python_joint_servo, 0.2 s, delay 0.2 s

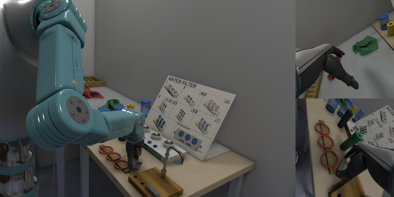R joints -44 38 14 123 42 -42 -12, 239 -358 24, -4 -4 -100, 94 33 -5, 32, tips 15 14 124, 15 79 125, 6 44 64. L joints 74 61 -77 126 46 -76 68, 459 237 246, 0 0 -100, -100 0 0, 96, tips 15 12 123, 21 -106 124, 4 -106 125. Torso joints 390. Base. Camera -364 -775 480, 81 51 -28, 55 -83 7
right.servo_j([-0.769, 0.655, 0.239, 2.146, 0.727, -0.740, -0.218])
right.gripper.move(0.032)
right.move_thumb(0.015, 0.014, 0.124)
right.move_index(0.015, 0.079, 0.125)
right.move_middle(0.006, 0.044, 0.064)
left.servo_j([1.290, 1.064, -1.346, 2.205, 0.796, -1.331, 1.183])
left.gripper.move(0.096)
left.move_thumb(0.015, 0.012, 0.123)
left.move_index(0.021, -0.106, 0.124)
left.move_middle(0.004, -0.106, 0.125)
torso.move(0.390)
base.move(0.000, 0.000, 0.000)

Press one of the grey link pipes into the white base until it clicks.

right.servo_j([-0.756, 0.654, 0.220, 2.118, 0.729, -0.723, -0.231])
right.gripper.move(0.017)
right.move_thumb(0.016, 0.033, 0.121)
right.move_index(0.017, 0.060, 0.122)
right.move_middle(0.006, 0.045, 0.063)
